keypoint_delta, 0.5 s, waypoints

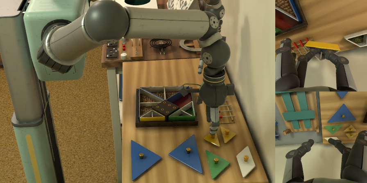R 180 782 1006, 0 100 0, -3 0 100, 40, tips 0 -30 145, 23 100 131, 0 28 146, -23 100 131. L 269 928 1600, -4 99 -10, 38 11 92, 0, tips 0 10 145, 23 -85 142, 0 -5 147, -23 -82 143. Camera 1036, -2 55 84, 100 4 0

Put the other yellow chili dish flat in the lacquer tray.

R500500500500500505500500496t500500500i500504496m500500500r500504496 L465500458496499504476499523t500486493i500505502m500522488r500504502
